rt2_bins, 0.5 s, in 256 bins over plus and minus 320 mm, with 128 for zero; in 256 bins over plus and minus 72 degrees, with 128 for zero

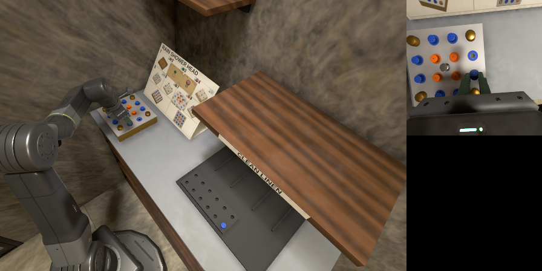R 517 326 80, 29 -5 -95, -16 -99 0, 18. Base. Camera 216 -278 803, 52 32 -79, 63 -77 10

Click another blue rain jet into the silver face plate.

0 128 128 124 128 128 128 255 128 128 128
